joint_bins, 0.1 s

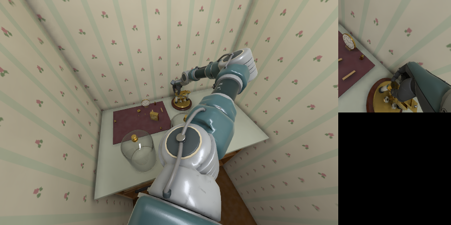R joints 69 110 -109 74 112 -18 -1, 229 -758 137, 1 1 -100, 71 -70 0, 6, tips 7 31 124, 19 60 124, 7 44 69, -10 41 62, -22 40 56. Torso joints 819. Base. Head -73 49. Camera 74 -82 698, 20 -63 -75, -95 -30 0

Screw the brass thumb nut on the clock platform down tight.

128 128 128 128 128 128 128 0 127 120 130 126 136 130 128 128 128 128 128 128 128 128 128 128 128 128 128 128 128
